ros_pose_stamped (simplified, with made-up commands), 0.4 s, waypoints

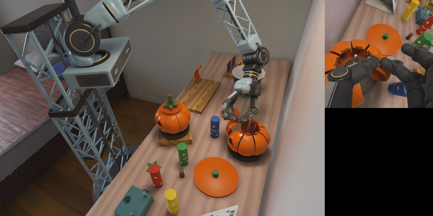R 687 -128 181, -31 -71 -64, -95 23 21, 0, tips 0 -12 175, 30 51 178, 0 11 175, -30 50 178. Base. Camera 510 -794 818, -17 75 -64, 99 10 -14
pose: {position: {x: 0.6869, y: -0.1281, z: 0.1814}, orientation: {x: 0.595, y: -0.682, z: 0.183, w: 0.384}}
gripper: {position: 0.0000}
thumb: {thumb_x: 0.0000, thumb_y: -0.0119, thumb_z: 0.1753}
index: {index_x: 0.0303, index_y: 0.0506, index_z: 0.1783}
middle: {middle_x: 0.0000, middle_y: 0.0110, middle_z: 0.1752}
ring: {ring_x: -0.0303, ring_y: 0.0503, ring_z: 0.1782}
base: {forward: 0.0000, left: 0.0000, turn_left: 0.000}

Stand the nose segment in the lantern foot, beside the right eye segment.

pose: {position: {x: 0.6866, y: -0.1278, z: 0.1756}, orientation: {x: 0.595, y: -0.682, z: 0.183, w: 0.384}}
thumb: {thumb_x: 0.0000, thumb_y: -0.0049, thumb_z: 0.1726}
index: {index_x: 0.0303, index_y: 0.0514, index_z: 0.1788}
middle: {middle_x: 0.0000, middle_y: 0.0002, middle_z: 0.1701}
ring: {ring_x: -0.0303, ring_y: 0.0501, ring_z: 0.1783}
